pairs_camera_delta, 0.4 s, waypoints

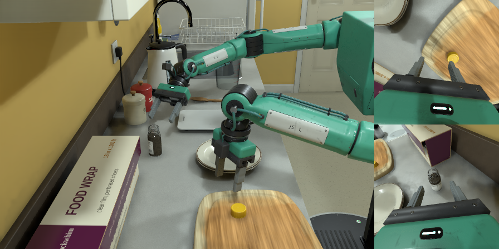R -85 -26 1282, -38 81 -45, -89 -19 41, 68. L 102 136 963, -8 89 44, 53 41 -74, 64. Camera 642, -3 -90 -44

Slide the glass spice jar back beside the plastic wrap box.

R: position x=+13 y=-81 z=+22 rotation rx=+8.7 ry=+0.0 rz=-5.1 | L: position x=-32 y=-47 z=+46 rotation rx=-5.7 ry=+34.7 rz=+26.3
